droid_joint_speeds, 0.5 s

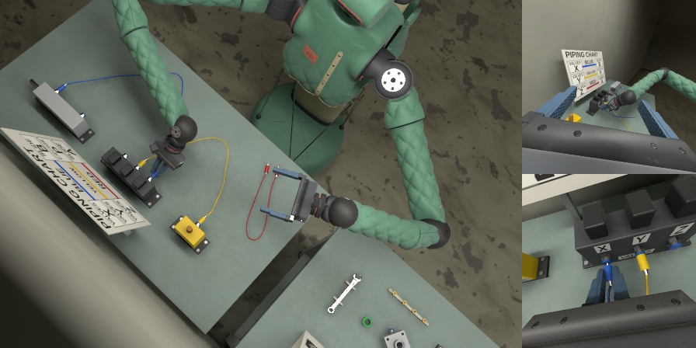R joints 104 48 -110 118 -131 69 86, 814 -190 59, 67 -5 -74, -7 -100 0, 14. L joints 58 56 -30 122 -71 42 -17, 695 171 381, 36 -93 -7, -93 -36 -3, 110. Torso joints 578. Camera 1049 240 1634, -28 -9 -95, -63 77 11

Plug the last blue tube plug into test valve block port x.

[0.02, -0.02, -0.02, -0.04, 0.03, -0.03, -0.02, 1.00, 0.00, 0.00, 0.00, -0.01, 0.00, 0.00, 0.00, 0.00, -0.001]
